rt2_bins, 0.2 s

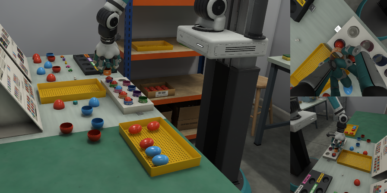R 525 -33 95, -6 -30 -95, 8 95 -31, 20, tips 0 29 98, 24 -7 147, 5 -12 114, -6 -11 115, -24 -8 147. Camera 815 1249 527, -32 -86 -39, -94 33 5

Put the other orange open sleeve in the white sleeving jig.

0 99 120 127 121 126 107 219 128 128 128 124 128 126 128 128 128 128 128 128 132 128 126
